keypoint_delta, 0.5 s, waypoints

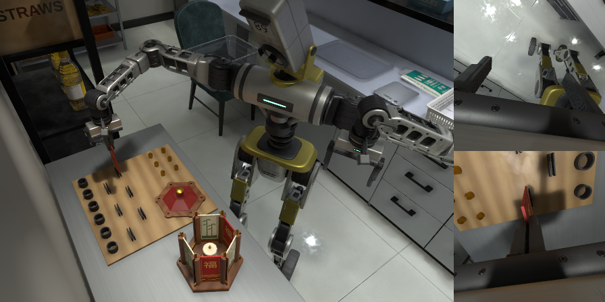R -412 848 904, 0 100 0, -83 0 -56, 2. L 349 656 612, 0 100 0, -88 0 48, 110. Base. Camera 1010, 2 69 72, 100 -3 0

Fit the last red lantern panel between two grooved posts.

R582410412498501495501501509 L500500500 B500500500
